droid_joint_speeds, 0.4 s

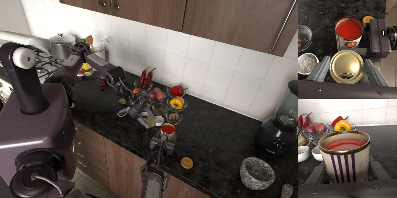R joints 76 33 -111 99 20 -11 -105, 562 103 54, 55 82 -18, 83 -56 0, 73. L joints 117 73 -113 136 -47 -14 -65, 476 151 118, 58 -38 -72, -55 -83 -1, 69. Torso joints 712. Camera 267 -521 792, 22 76 -61, 97 -23 6

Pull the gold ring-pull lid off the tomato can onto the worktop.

[0.00, 0.01, 0.00, 0.00, 0.00, 0.01, 0.00, 0.12, -0.29, 0.70, -0.20, 0.28, 0.20, -0.10, -0.73, 0.40, 0.000]
